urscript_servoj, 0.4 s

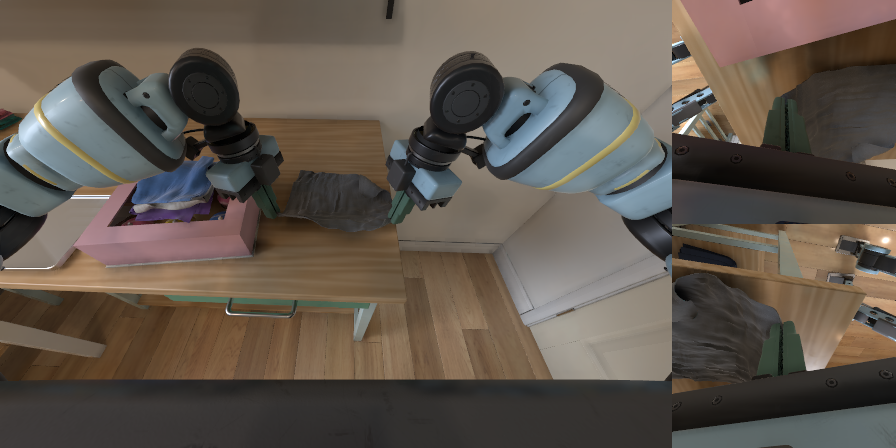R joints 112 34 -71 108 94 -98 -36, 469 -112 87, -5 16 -99, -94 -34 -1, 2. L joints 112 35 -71 104 95 -98 -44, 482 121 87, -7 -16 -99, 92 -40 0, 2. Torso joints 368. Base. Head 0 52. Camera 203 0 402, 62 0 -79, 0 -100 0
servoj([1.9549, 0.6013, -1.2372, 1.8841, 1.6358, -1.7104, -0.6341]) # right
rq_move(251) # right
servoj([1.9634, 0.6067, -1.2462, 1.8222, 1.6538, -1.7170, -0.7649]) # left
rq_move(252) # left
set_torso([0.368])
set_base([0.000, 0.000, 0.0000])
set_head([0.0001, 0.9082])

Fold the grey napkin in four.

servoj([1.9948, 0.6100, -1.1770, 1.8582, 1.7067, -1.7301, -0.5657]) # right
rq_move(255) # right
servoj([2.0172, 0.6249, -1.2085, 1.8088, 1.7313, -1.7195, -0.6680]) # left
rq_move(255) # left
set_base([0.000, 0.000, -0.0001])
set_head([-0.0009, 0.9081])
